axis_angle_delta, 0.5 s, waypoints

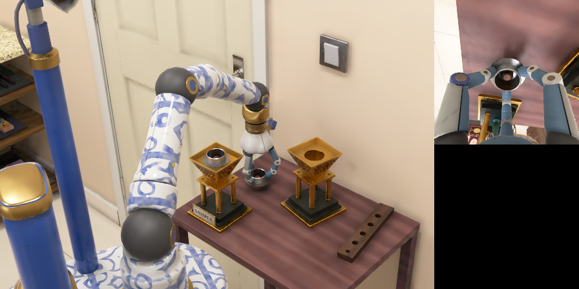R 473 368 46, 0 0 -100, 9 -100 0, 44, tips 0 -29 146, 27 15 146, -26 15 146. Camera -175 -1080 1171, 29 79 -54, 92 -38 -5

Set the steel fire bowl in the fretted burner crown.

position: 4.5 -5.4 16.4; rotation: 0.04 -0.01 1.00 8.7; gripper: 2.9; thumb: 0.0 1.2 -0.4; index: -1.5 -0.9 -0.6; middle: 1.5 -0.9 -0.6
